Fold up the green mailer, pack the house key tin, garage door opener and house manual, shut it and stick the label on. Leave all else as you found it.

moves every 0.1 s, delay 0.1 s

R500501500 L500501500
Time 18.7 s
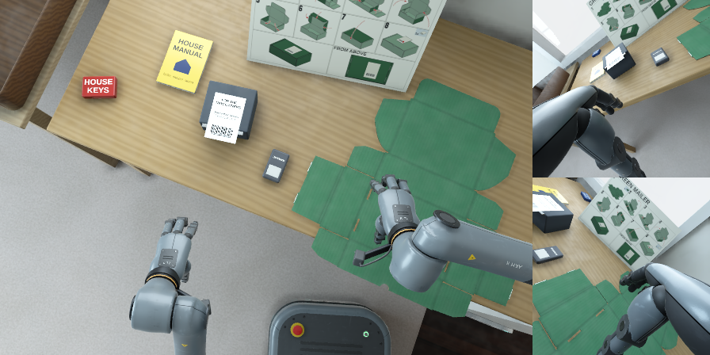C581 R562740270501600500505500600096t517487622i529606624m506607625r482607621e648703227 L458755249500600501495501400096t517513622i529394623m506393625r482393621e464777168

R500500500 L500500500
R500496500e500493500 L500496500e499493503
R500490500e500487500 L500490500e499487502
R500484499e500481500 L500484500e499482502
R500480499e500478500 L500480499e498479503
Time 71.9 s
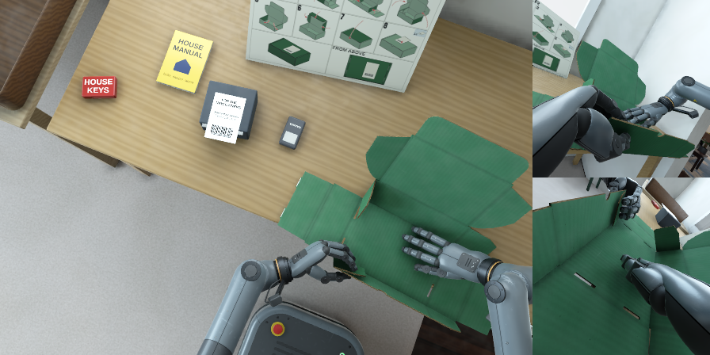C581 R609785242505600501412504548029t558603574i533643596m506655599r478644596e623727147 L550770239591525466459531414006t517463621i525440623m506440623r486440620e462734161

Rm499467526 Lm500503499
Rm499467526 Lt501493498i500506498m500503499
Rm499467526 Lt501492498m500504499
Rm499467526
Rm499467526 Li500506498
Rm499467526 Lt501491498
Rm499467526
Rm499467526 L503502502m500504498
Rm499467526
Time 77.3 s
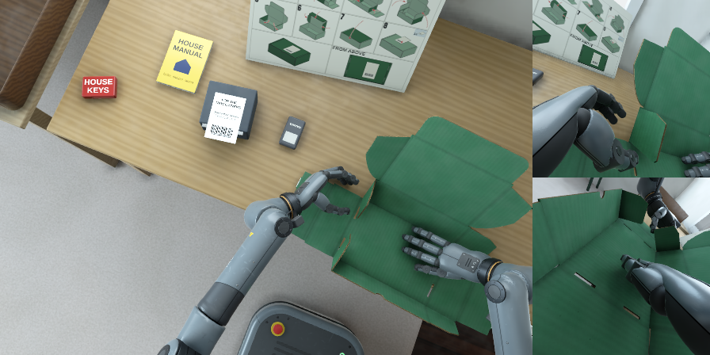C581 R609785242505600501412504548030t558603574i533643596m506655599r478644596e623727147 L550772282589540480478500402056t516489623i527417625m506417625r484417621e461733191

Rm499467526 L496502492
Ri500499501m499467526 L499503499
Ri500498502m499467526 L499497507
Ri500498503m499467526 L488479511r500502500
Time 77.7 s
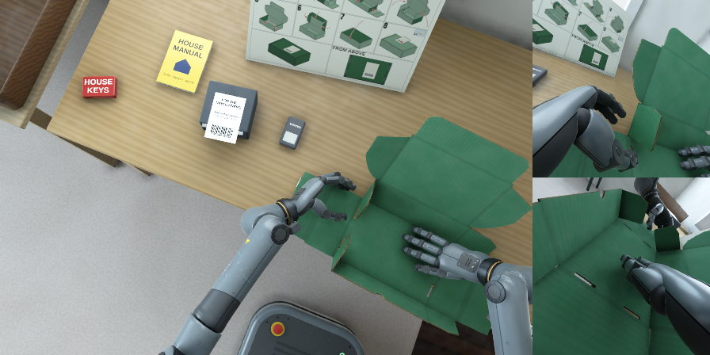C581 R609785242505600501412504548029t558603574i533643596m506655598r478644596e623727147 L549771280589540480478500402056t516489623i527417625m506417625r484416621e459733189

Ri500498502m499467526 L481468511
Rm499467526 L488480506
Rm499467526
Ri500498502m499467526 L502502502
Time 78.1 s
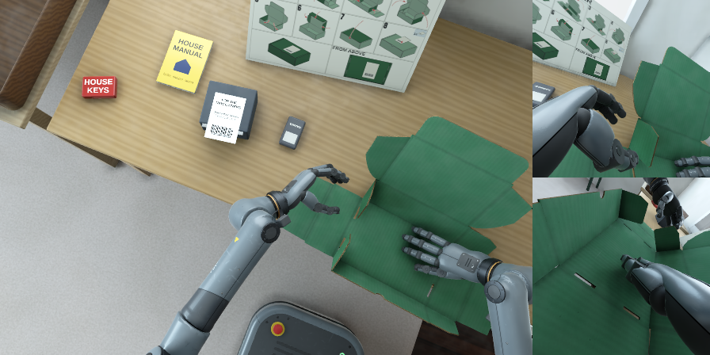C581 R609784242505600501412504548029t558603574i533642596m506655599r478644596e623727147 L543761282589540480478500402056t516489623i527417625m506417625r484417621e454731190

Ri500498503m499467526
Rm499467526 L505506504
Rm499467526 L516519508
Ri500498502m499467526 L524528510500499501500
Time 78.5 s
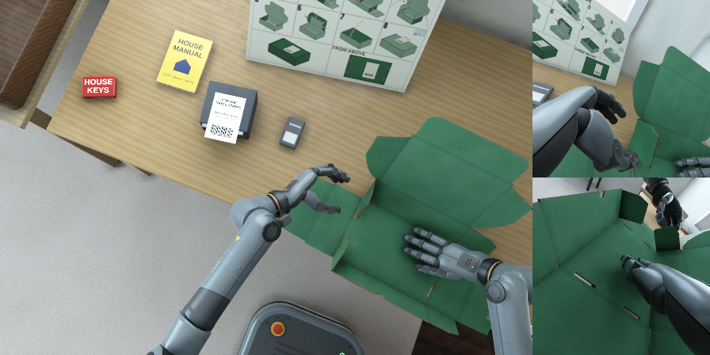C581 R609784242505600501412504548029t558603574i533643597m506655599r478644596e623727147 L544763283589540480478500402056t516489623i527417625m506417625r484417621e455731190

Rm499467526 L519525506
Rm499467526 L509519502
Ri500499502m499467526 L503516501
Rm499467526 L502512501
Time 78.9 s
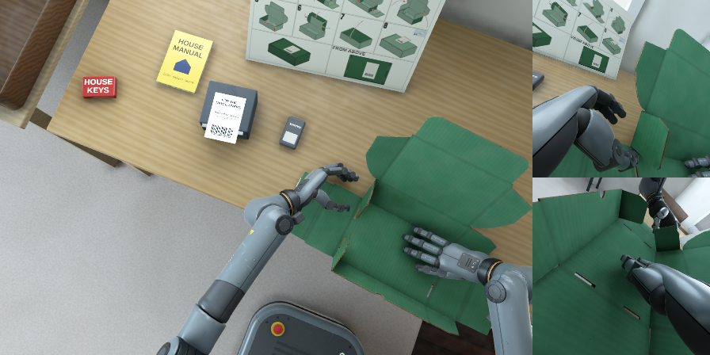C581 R609785242505600501412504548029t558603574i533643596m506655599r478644596e623727147 L550772285589541481479500402056t516489623i527417625m506417625r484417621e462733194

Rm499467526 L502507501
Rm499467526 L501507501r500499500
Ri499495505m499467526 L501507501
Ri500498501m499467526
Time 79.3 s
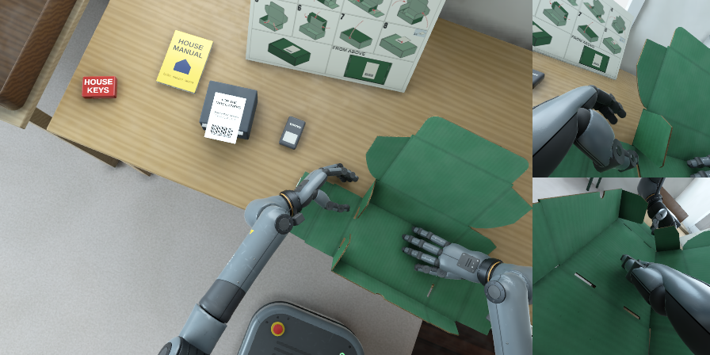C581 R609784242505600501412504548029t558603574i533643597m506655599r478644596e623726147 L551772285589541481479501402056t516489623i527417625m506417625r484418621e462733194

Ri500496503m499467526 L500507499r500498501
Ri500499500m499467526 L498507495
Ri500499501m499467526 L496507491
Rm499467526 L494507489r500501500
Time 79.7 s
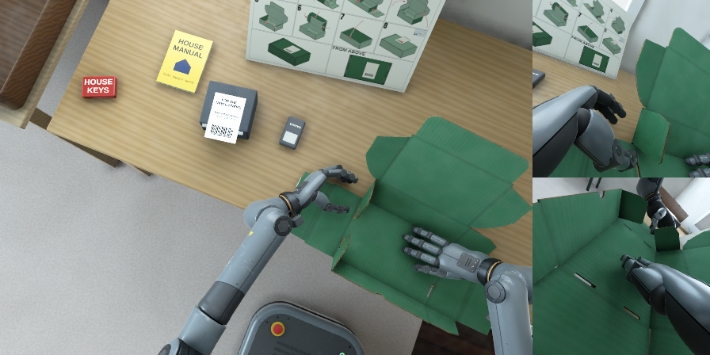C581 R609785242505600501412504548029t558603574i533642596m506655598r478644596e623727147 L550772283589541482479502402056t516489623i527417625m506417625r484414622e461733192

Rm499467526 L493507489
Rm499467526 L494507489r500504499
Ri500499502m499467526 L495507490r500505499
Rm499467526 L496507493r501509500
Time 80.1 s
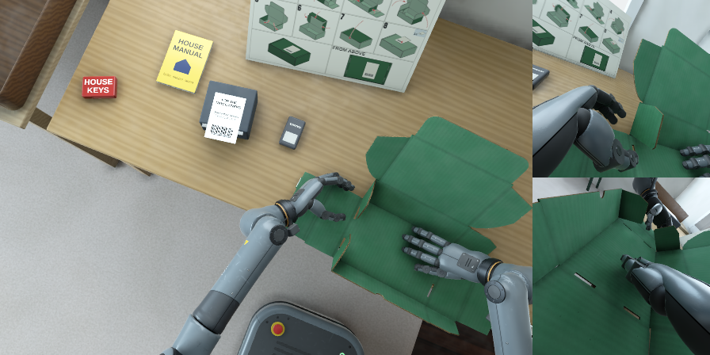C581 R609785242505600501412504548029t558603574i533643596m506655598r478644596e623727147 L548772279589541482479502402056t516489623i527417625m506417625r483409621e459733189

Rm499467526 Lr501512500
Rm499467526 Lr501513500
Rm499467526 Lr501514499
R505517495m499467526 Lr501515499
R502513497m499467526 Lr501516499
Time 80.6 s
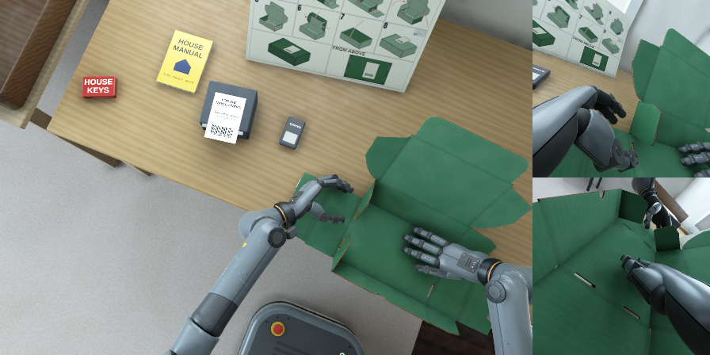C581 R609785242505600501412504548029t558603574i533643597m506655599r478644596e623727147 L547772278589541482479503402056t516489623i527417625m506417625r484411621e458733187

R498509499m499467526 Lr501516499
R496506501m499468525 Lr501517498
R496505501i500500499m499470522
R497507501i500501499m499473519 L498508496r501516498
